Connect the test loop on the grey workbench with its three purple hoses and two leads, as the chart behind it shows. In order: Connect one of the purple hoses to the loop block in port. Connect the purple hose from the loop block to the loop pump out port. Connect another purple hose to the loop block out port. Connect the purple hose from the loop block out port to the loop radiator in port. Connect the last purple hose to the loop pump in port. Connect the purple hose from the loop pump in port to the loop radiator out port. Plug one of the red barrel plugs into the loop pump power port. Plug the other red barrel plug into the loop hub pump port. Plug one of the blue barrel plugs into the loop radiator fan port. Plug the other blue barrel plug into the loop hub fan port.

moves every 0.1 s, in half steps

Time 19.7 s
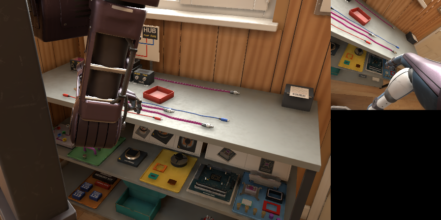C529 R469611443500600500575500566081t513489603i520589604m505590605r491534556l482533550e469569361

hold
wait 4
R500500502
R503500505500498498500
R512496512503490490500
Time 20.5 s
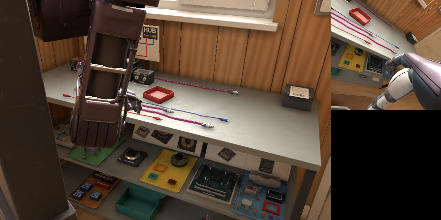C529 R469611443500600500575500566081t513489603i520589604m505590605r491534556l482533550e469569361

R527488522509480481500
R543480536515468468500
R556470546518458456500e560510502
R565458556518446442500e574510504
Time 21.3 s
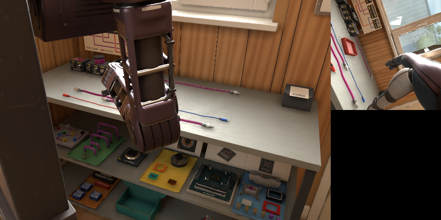C529 R492593464558570542493453588081t513489603i520589604m505590605r491534556l482533550e499571364

R542418544516416371500e642464508
R532424529514414359500e649448505
R527440508511416348500e647430500
R528460488508418342500e642412494
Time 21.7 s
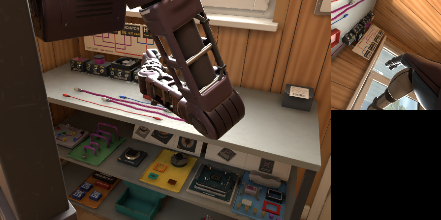C529 R499576471556502583417494556081t513489603i520589604m505590605r491534556l482533550e527562365

R539482467507418337500e635396487
R556506447505418337500
R581522428498420338500
R607532412493424346500
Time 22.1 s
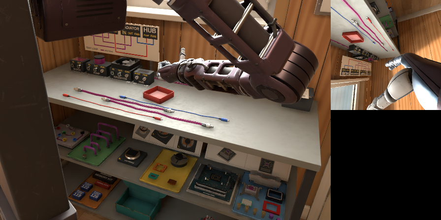C529 R508575461482474595445583512081t513489603i520589604m505590605r491534556l482533550e552540360

R632532397486426355500
R649524386476428365500
R663512375469434378500
R666496370463442392500
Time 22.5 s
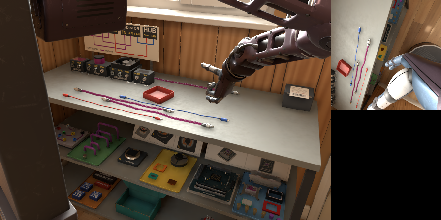C529 R532581441438521576526596495081t513489603i520589604m505590605r491534556l482533550e563515349

R658482365457450405500e505412434
R642470368455456421500e497424437
R625462374453464435500e490442442
R605458381453470445500e486452443
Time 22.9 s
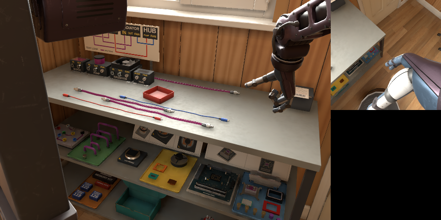C529 R564579413448575541580560491081t513489603i520589604m505590605r491534556l482533550e563500335

R583458395458478456500
R563460412464484467500
R546468430471488476500
R531476450478492485500
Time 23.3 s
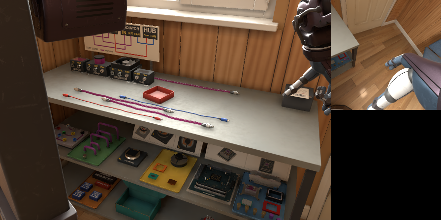C529 R581571391469594511594532492081t513489603i520589604m505590605r491534556l482533550e559495326

R516486472485496492500
R506494489
hold
hold
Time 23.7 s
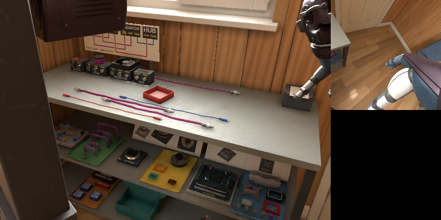C529 R585569385474596502596526492081t513489603i520589604m505590605r491534556l482533550e559494325

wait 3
R495498503
hold
R495498503
hold
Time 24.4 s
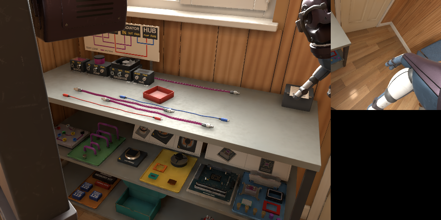C529 R584569386474596502596526492081t513489603i520589604m505590605r491534556l482533550e559494325

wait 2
R498502500
R498508500e498504498
R498520502e500516500
R498534502e502528502
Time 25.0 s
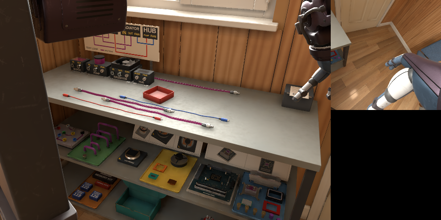C529 R584571386474596502596526492081t513489603i520589604m505590605r491534556l482533550e559495325

R498542502e502534502
R498536500e500534498
R498534500e498534498
R498530502e501534496
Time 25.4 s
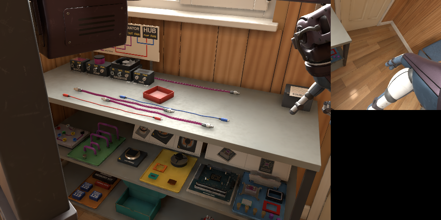C529 R584579386474596502596526492081t513489603i520589604m505590605r491534556l482533550e559502326

R498534502e500534500
R498532502e500532498
R498530502e498532498
R498532502e498534498
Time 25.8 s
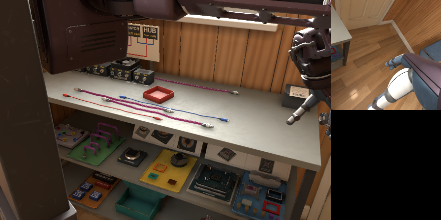C529 R584586386474596502596526492081t513489603i520589604m505590605r491534556l482533550e559509326

R498530500e498534498
R498534500e498534498
R498532502e500532498
R498532502e500532500
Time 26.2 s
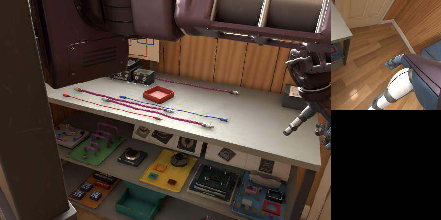C529 R584593386474596502596526492081t513489603i520589604m505590605r491534556l482533550e559516326

R498528502e500532498
R498532502e498534498
R498534500e500536498
R498536500e498536498
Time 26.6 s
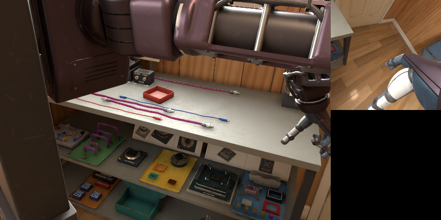C529 R584599386474596502596526492081t513489603i520589604m505590605r491534556l482533550e559523326

R498532502e498534498
R498530502e500532498
R498530502e498532498
R498532500e500534498
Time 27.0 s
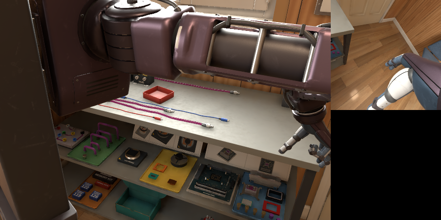C529 R584606386474596502596526492081t513489603i520589604m505590605r491534556l482533550e559529326

R498532500e498534498
R498532502e500532498
R498528502e498532498
R500520502e497530495
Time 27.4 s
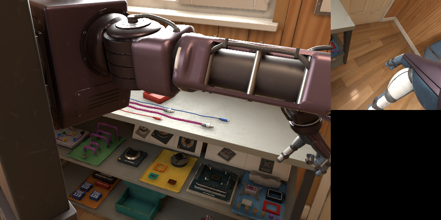C529 R584613386474596502596526492081t513489603i520589604m505590605r491534556l482533550e559536326

hold
hold
hold
hold
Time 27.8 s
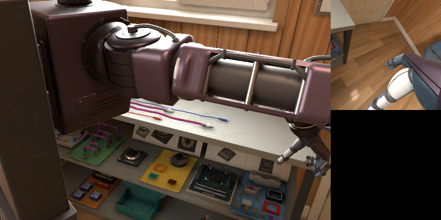C529 R584614386474596502596526492081t513489603i520589604m505590605r491534556l482533550e559538325

hold
hold
B501503505
B503508513
R495500503 B505514522
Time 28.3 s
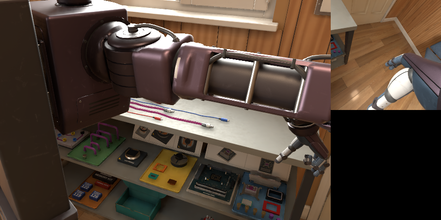C529 R584614389474596502596527493081t513489603i520589604m505590605r491534556l482533550e559538329

B506519530
B508525538
B509529546
B510534554
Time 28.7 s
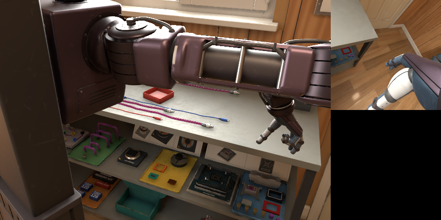C529 R578614409474596500596526502081t513489603i520589604m505590605r491534556l482533550e560538350

B511539561
B513543566
B514546571
B514548576
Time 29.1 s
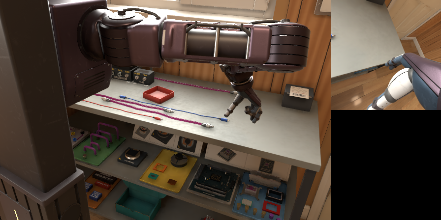C529 R560614453474596494594526522081t513489603i520589604m505590605r491534556l482533550e555538388

B514551580
B514552581
R497498498501500498500 B514553583
B515554585
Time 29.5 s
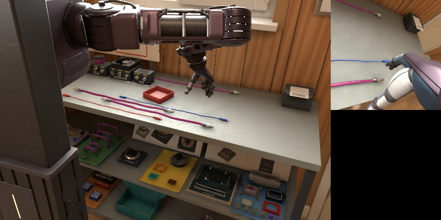C529 R528614498477596488586526544081t513489603i520589604m505590605r491534556l482533550e538538433

B515555585
R497498500 B515553582
B514552580
B514551579
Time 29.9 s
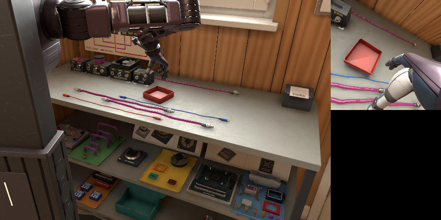C529 R485614534480597483573526564081t513489603i520589604m505590605r491534556l482533550e511538474

B513548575
B513545571
B512541565
B511537558
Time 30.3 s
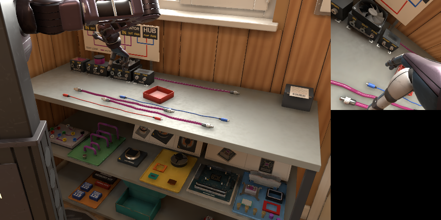C529 R446614554484597480559526576081t513489603i520589604m505590605r491534556l482533550e480538502

B510533552
B509528545
B508523537
B506518528
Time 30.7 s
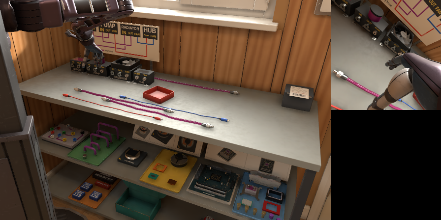C529 R412614565488597477546526585081t513489603i520589604m505590605r491534556l482533550e457538517

B504513519
B502507511
hold
hold
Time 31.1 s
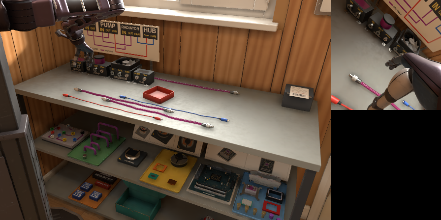C529 R403614566488597477543526586081t513489603i520589604m505590605r491534556l482533550e450538521

hold
hold
hold
R493506498503500497500t500505501i500492501m500495500
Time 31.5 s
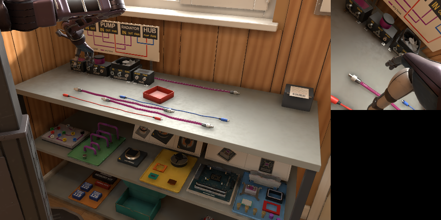C529 R404614566488597477543526586081t513489603i520589604m505590605r491534556l482533550e450538521

R491516498509500496500t500511501i500486501m500489500
R487530497517498492500t500512501i500486501m500488500
R481540497522496488500t500513500i500489500m500488500
R476550494524496488500t500512500i500489500m500488500
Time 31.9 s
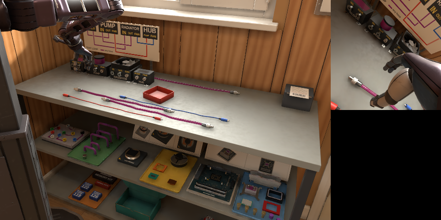C529 R402618566493599484543517588064t513501605i520575606m505579605r491534556l482533550e448541523

R476550496522498488500t500512500i500489500m500488500
R483542496518498491500t500512500i500490500m500488500
R487530497513498495500t500504500i500495500m500495500
Rt500503500i500497500m500495500
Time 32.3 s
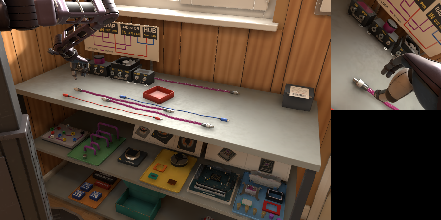C529 R398628566500600499542501591035t513515605i520561606m505563605r491534556l482533550e442546528

R497504497t500499500m500499500
Rt500508499i500495499m500495499r500500499
R500500498t500503500i500500499m500499500r500500499
Rt500510498i500496499m500495499l500500499
